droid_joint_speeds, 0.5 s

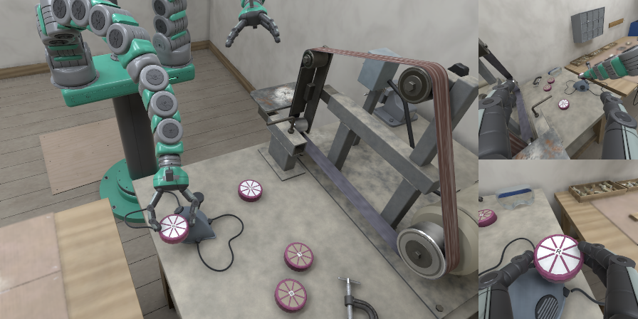R joints 10 18 -22 17 127 -8 8, 913 -145 888, 78 -30 -56, -34 -94 3, 70, tips 0 -46 145, 12 38 147, -12 44 147. L joints 25 0 27 32 39 8 -33, 604 259 1185, 82 -50 -27, -57 -78 -28, 126, tips 0 75 145, 12 -74 147, -12 -74 147. Camera 1387 -300 1610, -58 42 -70, 51 85 8

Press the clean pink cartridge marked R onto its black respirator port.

[-0.12, -0.03, 0.11, 0.03, -0.01, 0.03, -0.16, 0.20, 0.000, -0.031, 0.002, 0.000, 0.046, 0.000, 0.000, 0.031, 0.001, 0.00, 0.00, 0.00, 0.00, 0.00, 0.00, 0.00, 0.00, 0.000, 0.000, 0.000, 0.000, 0.000, 0.000, 0.000, 0.000, 0.000]
